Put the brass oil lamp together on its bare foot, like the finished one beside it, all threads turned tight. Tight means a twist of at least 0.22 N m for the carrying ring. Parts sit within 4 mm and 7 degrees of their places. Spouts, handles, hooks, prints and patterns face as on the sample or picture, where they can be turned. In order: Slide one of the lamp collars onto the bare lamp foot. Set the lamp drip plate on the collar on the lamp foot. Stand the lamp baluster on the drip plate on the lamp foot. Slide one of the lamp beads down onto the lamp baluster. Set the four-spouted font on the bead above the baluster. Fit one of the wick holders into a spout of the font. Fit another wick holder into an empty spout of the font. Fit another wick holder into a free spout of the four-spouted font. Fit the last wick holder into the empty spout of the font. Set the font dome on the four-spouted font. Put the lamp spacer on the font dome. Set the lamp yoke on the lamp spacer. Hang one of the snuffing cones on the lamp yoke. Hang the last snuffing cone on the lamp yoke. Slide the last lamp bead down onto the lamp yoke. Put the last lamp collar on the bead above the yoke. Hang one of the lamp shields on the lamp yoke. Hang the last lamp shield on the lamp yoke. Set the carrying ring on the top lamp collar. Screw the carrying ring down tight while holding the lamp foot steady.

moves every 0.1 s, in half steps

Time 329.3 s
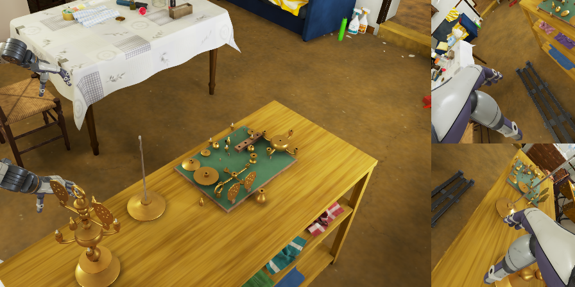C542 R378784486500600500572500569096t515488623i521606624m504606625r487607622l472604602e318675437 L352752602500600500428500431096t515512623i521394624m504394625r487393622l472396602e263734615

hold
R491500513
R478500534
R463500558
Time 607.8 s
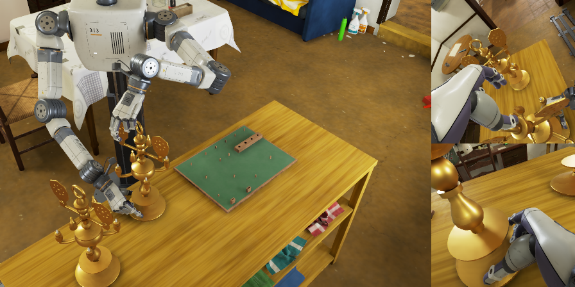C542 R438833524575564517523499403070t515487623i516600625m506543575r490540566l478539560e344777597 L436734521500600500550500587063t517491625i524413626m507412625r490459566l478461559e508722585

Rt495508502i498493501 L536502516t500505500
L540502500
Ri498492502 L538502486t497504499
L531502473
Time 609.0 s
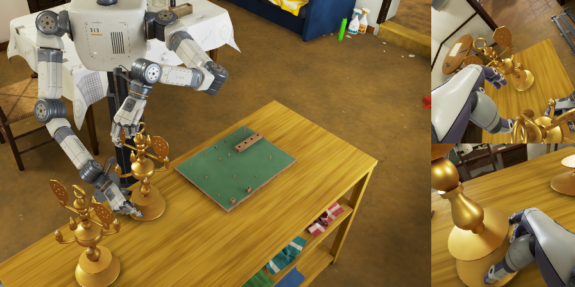C542 R438832524575564517523499403069t515487623i515600625m506543575r490540566l478539560e344777597 L437734514500600500550500587066t511493624i524413626m507412625r490459566l478461559e505722583

L481502530t505497501e508498505
L496502536
L512502536t504502500
Ri498493501 L525502529t503503500
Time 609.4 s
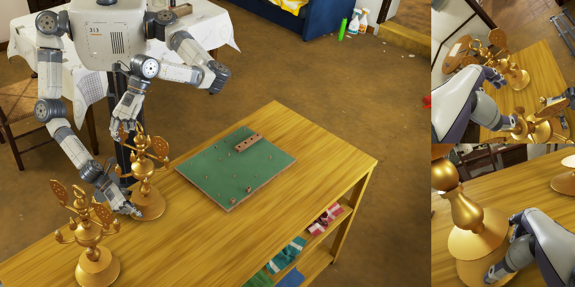C542 R438832524575564517523499403068t515488623i515600626m506543575r490540566l478539560e344777597 L436734521500600500550500587063t516490625i524413626m507412625r490459566l478461559e508722585

Ri498494501 L534502518t502504500
L540502504t500505500
Ri498494501 L539502490t498505500
Ri498495501 L533502475t497504499
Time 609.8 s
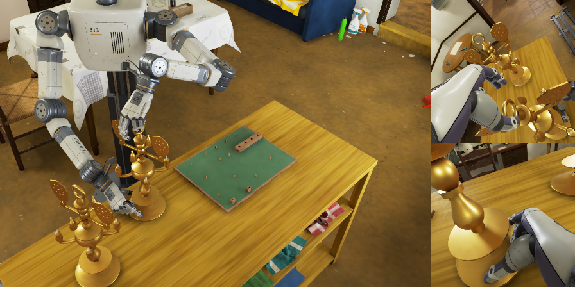C542 R438832524575564518523499403068t515488623i515600625m506543575r490540566l478539560e344777597 L443734522500600500550500587067t518494625i524413626m507412625r490459566l478461559e513722589

Rt495508501 L525502477t496503499
L514502498t496501499
L510500521t496500500
L506500535t498499500
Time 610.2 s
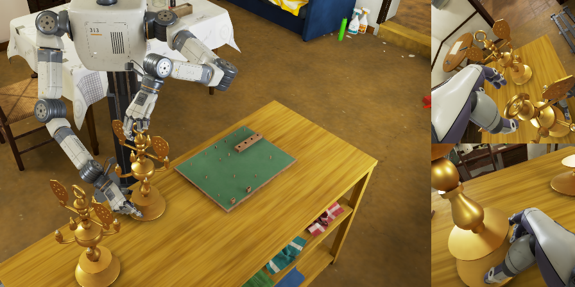C542 R438832524575564518523499403069t515488623i515600625m506543575r490540566l478539560e344777597 L445734523500600500550500587069t514496624i524413626m507412625r490459566l478461559e514722590

Ri499495501 L505500531t500498500
Rt496507502i499496501 L502502516
hold
Ri499496500
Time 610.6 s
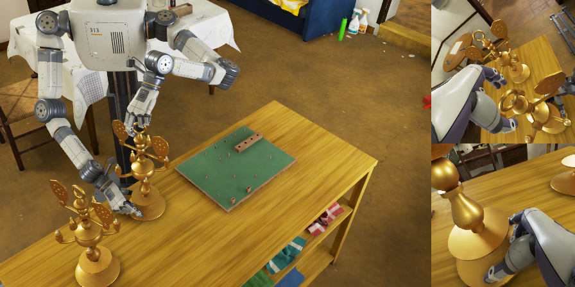C542 R438832524575564518523500403068t515488623i516601625m506543575r490540566l478539560e344777597 L446734526500600500550500587067t514495624i524413626m507412625r490459566l478461559e517723592

Ri498496500
Ri498497500
hold
Rt495506501i498495501
R500510502i498494501
Ri498493502
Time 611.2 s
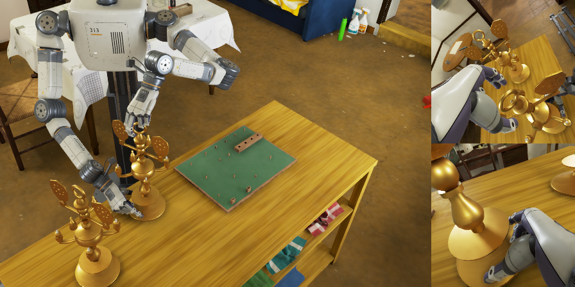C542 R438832524575564518524500403069t515488623i515601625m506543575r490540566l478539560e344776597 L446734526500600500550500587067t514495624i524413626m507412625r490459566l478461559e516723592

Ri498492502
hold
Ri499492501 Lt501491500i500506499m499507500
Rt496506501 Lt501486500i500511499m499512500
Lt500487500i500512500m500512500
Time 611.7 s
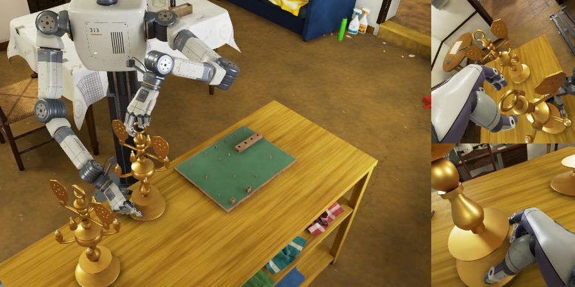C542 R438832524575564518523499403069t515488623i515600625m506543575r490540566l478539560e344777597 L446734526500600500550500587053t515487624i524419625m506419625r490459566l478461559e516723592

Lt500489500i500512500m500512500
Ri499492502 Lt500499500i500503500m501500500
Ri499491502 Lt500496500i500502500m500503500r500500499
Rt496507501 Lt500498500i500504500m500505500
